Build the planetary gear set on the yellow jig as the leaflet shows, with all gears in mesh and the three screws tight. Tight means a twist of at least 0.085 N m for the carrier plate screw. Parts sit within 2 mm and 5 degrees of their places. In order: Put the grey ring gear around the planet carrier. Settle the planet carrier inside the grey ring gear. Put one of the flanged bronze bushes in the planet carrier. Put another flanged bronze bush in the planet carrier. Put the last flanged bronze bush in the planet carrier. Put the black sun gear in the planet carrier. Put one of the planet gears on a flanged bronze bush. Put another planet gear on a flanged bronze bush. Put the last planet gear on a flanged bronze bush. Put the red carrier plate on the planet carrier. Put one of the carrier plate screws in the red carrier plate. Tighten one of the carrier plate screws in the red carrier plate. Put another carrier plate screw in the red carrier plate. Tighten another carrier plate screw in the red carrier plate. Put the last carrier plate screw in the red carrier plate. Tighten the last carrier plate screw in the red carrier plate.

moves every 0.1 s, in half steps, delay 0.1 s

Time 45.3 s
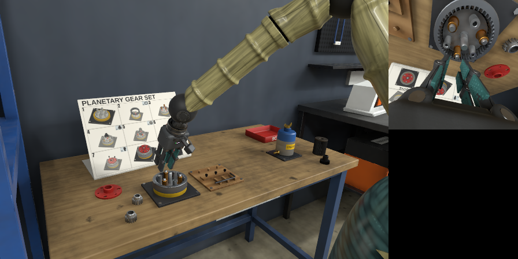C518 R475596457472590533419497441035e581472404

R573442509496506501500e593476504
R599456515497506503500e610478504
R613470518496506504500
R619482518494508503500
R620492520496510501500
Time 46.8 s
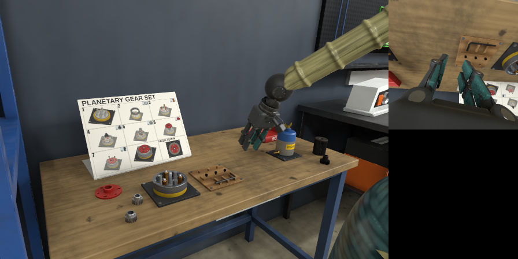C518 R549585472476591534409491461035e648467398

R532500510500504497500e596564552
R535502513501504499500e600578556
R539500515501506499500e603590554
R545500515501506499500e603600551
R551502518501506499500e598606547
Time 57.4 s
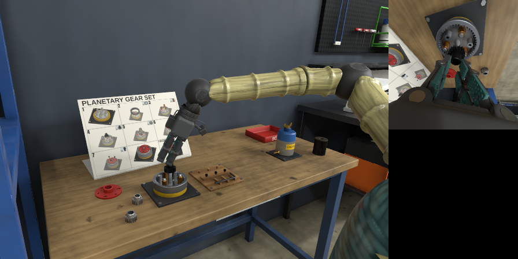C518 R476590446458591498504500400022e620527458

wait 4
R499498499
hold
hold
hold
R500502500
R500506500501500501500
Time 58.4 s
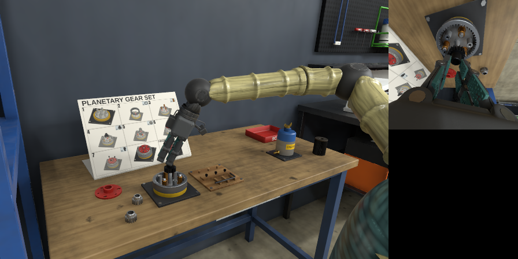C518 R476589446458590498505499400022e620527458

R500508503501498501500
R500508503
R500510500e501512504
R500510497
R500508500
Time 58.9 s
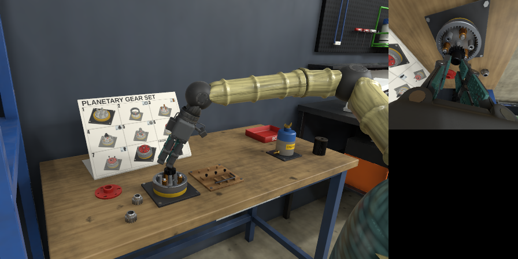C518 R476592446457590498506500400022e621529459

R500508500
R499510499
R499510499
R501508499
R501508499
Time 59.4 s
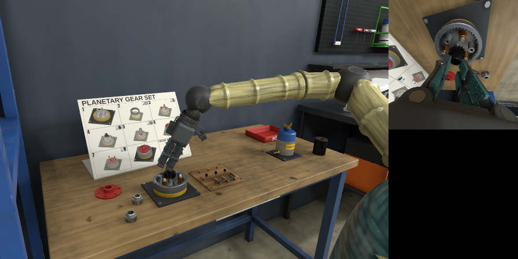C518 R476595446457590498506500400022e621530459

R500510500
R500510500
R499508499
R499508499
R500508500
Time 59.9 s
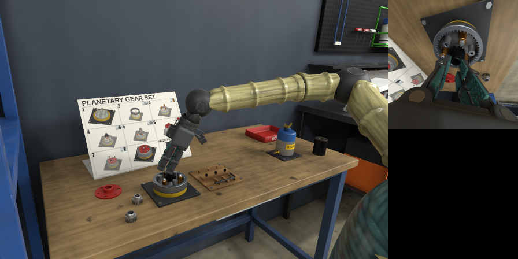C518 R476598446457590498506500400022e620531459

R500508500
R501508499
R501510499
R500508500
hold
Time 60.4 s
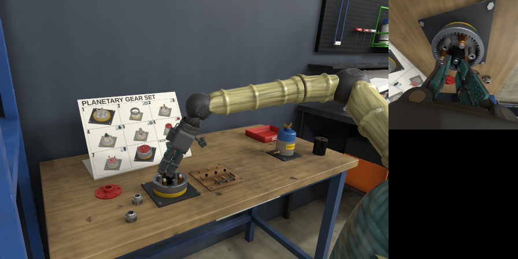C518 R476601446457590498506500400022e620532460

hold
R500502497500500500510
R500502497500500500508
hold
hold
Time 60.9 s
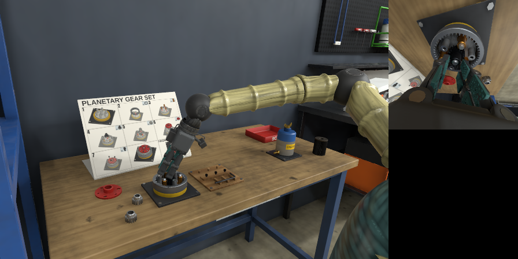C518 R476601446457590498506500400030e620532460

R500490500500502500505e501502501
R500472500e501496499
R492462497493514496500
R478460488486534489500
R462468478480552483500
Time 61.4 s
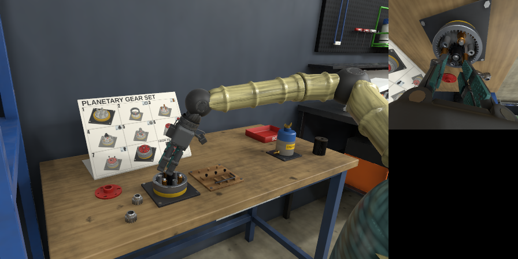C518 R476596446458591498501498400035e619530459

R451480473476568476500e408446469
R448492472476580473500e394450463
R447502474479586473500e393450456
R451510473483586474500e395456452
R455522474488584476500e399466451
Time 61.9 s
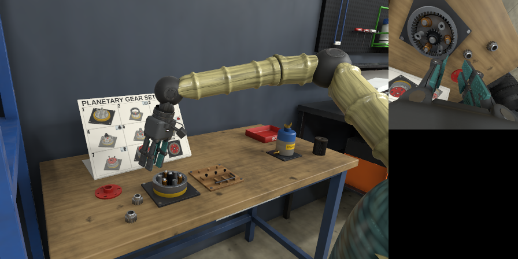C518 R462592439480598499431486429035e589513447

R465534481492576477500e411478458
R476540490496562482500e430488465
R489538494499548487500e451494475
R496530496500532492500e469500485
R497520497500520494500
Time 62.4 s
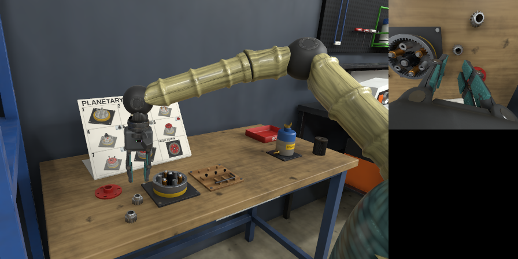C518 R455601435497600500402497479035e573510440

R500516500500512497500
R500508500
R500502500
R500500500500500500500
hold
